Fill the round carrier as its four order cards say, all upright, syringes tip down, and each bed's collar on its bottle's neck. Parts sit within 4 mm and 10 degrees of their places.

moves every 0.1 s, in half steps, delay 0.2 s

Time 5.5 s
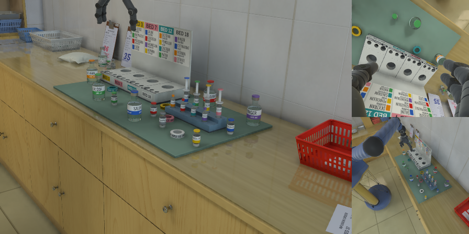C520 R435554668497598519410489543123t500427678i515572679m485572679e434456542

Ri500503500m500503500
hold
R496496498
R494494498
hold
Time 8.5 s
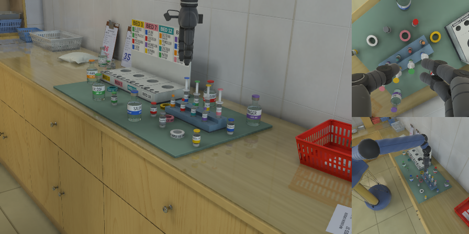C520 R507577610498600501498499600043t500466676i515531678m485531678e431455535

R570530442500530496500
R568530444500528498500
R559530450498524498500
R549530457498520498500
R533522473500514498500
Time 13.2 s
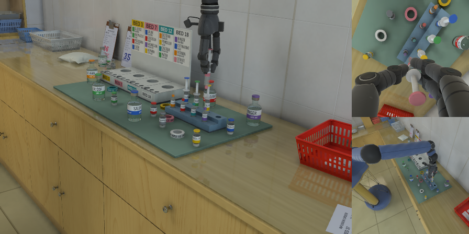C520 R521578594501600500536499593003t500486676i515509677m485514678e433462532

R416484574
R418498578
R420508580502500502500
R424518582504498502500
R430524584504500500500t500507497i500498499m500492497
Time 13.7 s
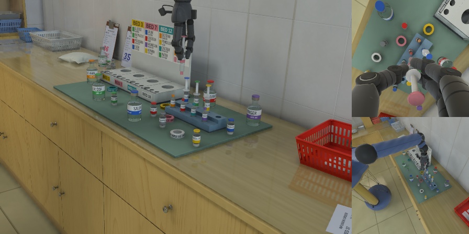C520 R501572610502600502536498593003t500486676i515508677m485514678e429458528

R436534584504500500500t500508497i500497499m500491497
R442544584t500506498i500499500m500493498
R454552583i500498499m500492497
R464558581504500500500i500498499
R472564577
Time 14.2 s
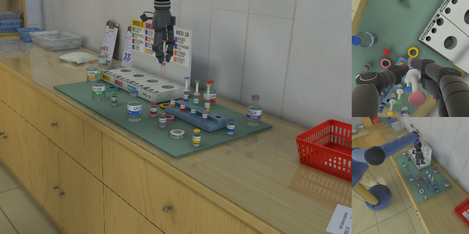C520 R482582635502600504536496593003t500486676i515509677m485515679e436466534

R480566569
R489550552
R493528530
R496508510t500507497i500497499m500491497
Rt500506498i500498500m500492497
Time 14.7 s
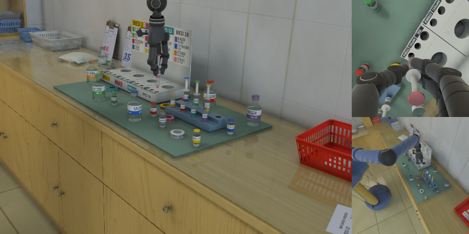C520 R477599654502600505536495593003t500486676i515509677m485514678e447481547

hold
Ri500498499
R498498500t500506497
R496504500498500498500
R492508498496500496500
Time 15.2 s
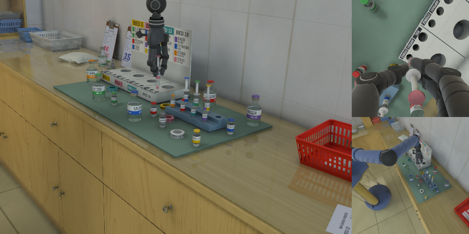C520 R477600654502600505536494593003t500486677i515509678m485514678e447483548

R492510498
R496514498498500498500
R498522498
R498528500
R498532500
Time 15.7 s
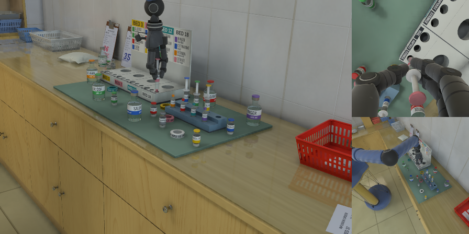C520 R476604654504600503536496593003t500486676i515509677m485514678e448484550

R498534498
R498526498
R498516500
R496506500
hold
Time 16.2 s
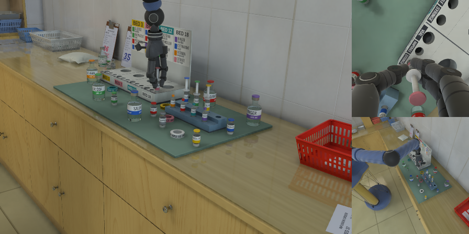C520 R477612654504600503536496593003t500486676i515509677m485514678e450487552

R498498498m500491496
Ri500499500m500491497
Rt500504499m500494498
R498498500500502500500t500501500m500498500
Rt500499500i500501500m500501500
R496498498500502500500t500498500i500502500m500502500
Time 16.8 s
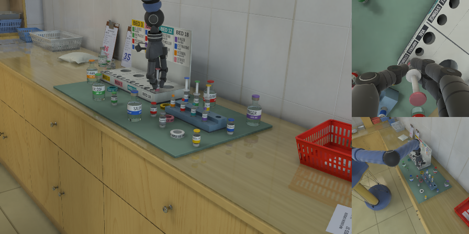C520 R477613655504600503536496593003t500486676i515509677m485514678e450488552

Rt500497500i500504500m500503500
Rt500496500i500505500m500504500
Rt500488500i500518500m500512499
R498496500t500481500i500523500m500518499
R498494500t500485500i500518501m500514500
